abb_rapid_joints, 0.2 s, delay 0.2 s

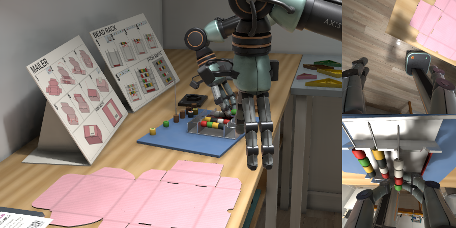R joints 0 30 66 48 -95 102, 291 -392 61, -36 35 -86, -48 -86 -15, 13, tips 0 -16 146, 12 15 146, -12 14 146. L joints -1 36 115 38 -109 105, 397 363 261, 0 0 -100, 0 -100 0, 126, tips 0 75 145, 12 -74 147, -12 -74 147. Torso joints 931. Base. Camera 586 1206 599, -7 -95 -32, -100 8 -2
T_ROB_R: MoveAbsJ [-0.5,29.8,66.1,47.8,-94.9,102.4], vmax, fine, tool0;
T_ROB_R: g_MoveTo 12.9;
T_ROB_R: Set_thumb [0.0,-16.0,145.5];
T_ROB_R: Set_index [11.5,14.6,146.5];
T_ROB_R: Set_middle [-11.5,13.5,146.5];
T_ROB_L: MoveAbsJ [-1.5,35.6,114.8,37.9,-108.5,104.9], vmax, fine, tool0;
T_ROB_L: g_MoveTo 126.1;
T_ROB_L: Set_thumb [0.0,75.1,145.4];
T_ROB_L: Set_index [11.5,-74.1,146.5];
T_ROB_L: Set_middle [-11.5,-74.1,146.5];
Set_torso [930.7];
Set_base [0.0,0.0,0.0];

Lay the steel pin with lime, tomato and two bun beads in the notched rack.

T_ROB_R: MoveAbsJ [2.7,29.2,61.6,46.1,-94.9,100.5], vmax, fine, tool0;
T_ROB_R: g_MoveTo 0.0;
T_ROB_R: Set_thumb [0.0,-13.4,144.5];
T_ROB_R: Set_index [11.5,12.6,145.6];
T_ROB_R: Set_middle [-11.5,11.3,145.5];
T_ROB_L: MoveAbsJ [-1.4,35.5,114.7,37.9,-108.6,104.9], vmax, fine, tool0;
Set_base [-0.1,0.0,0.0];
